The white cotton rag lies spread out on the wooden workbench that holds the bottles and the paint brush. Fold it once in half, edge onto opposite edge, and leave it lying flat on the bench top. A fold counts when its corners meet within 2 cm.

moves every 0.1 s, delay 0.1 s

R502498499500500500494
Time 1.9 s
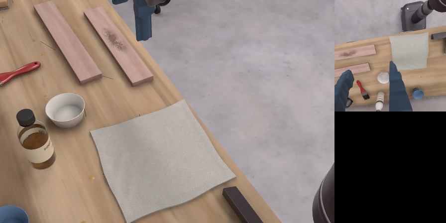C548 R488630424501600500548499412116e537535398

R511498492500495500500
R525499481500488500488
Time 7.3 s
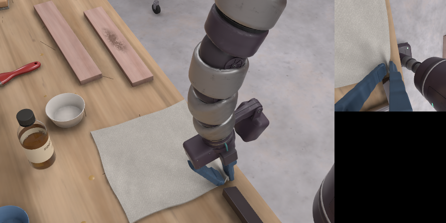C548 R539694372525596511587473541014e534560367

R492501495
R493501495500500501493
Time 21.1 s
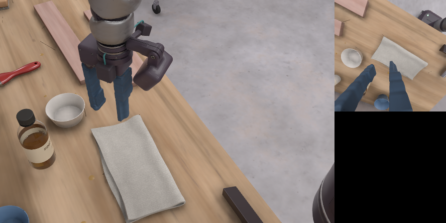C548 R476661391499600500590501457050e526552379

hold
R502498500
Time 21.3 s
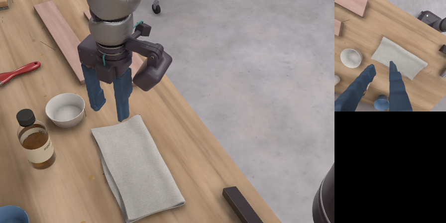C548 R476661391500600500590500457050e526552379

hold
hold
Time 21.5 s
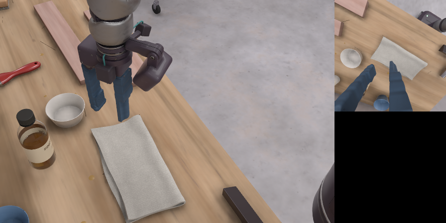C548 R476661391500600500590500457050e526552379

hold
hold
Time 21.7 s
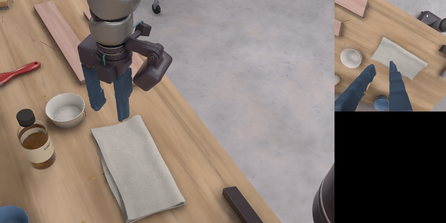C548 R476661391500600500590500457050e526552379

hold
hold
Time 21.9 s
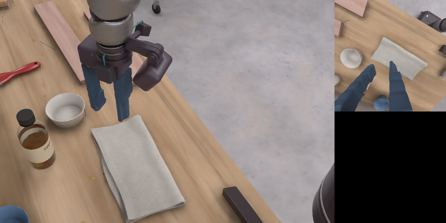C548 R476661391500600500590500457050e526552379

done
